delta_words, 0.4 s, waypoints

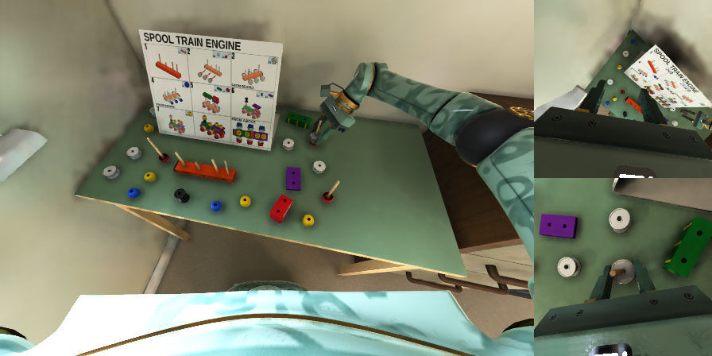R 167 451 434, -49 86 -14, -27 0 96, 36. L -437 -5 438, -6 95 30, 96 -3 28, 58. Base. Camera 488, 0 86 51, 100 0 0

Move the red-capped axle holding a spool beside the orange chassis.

R right 1 down 2 tipaway 0 open 21 L right 0 tipaway 0 B500500500
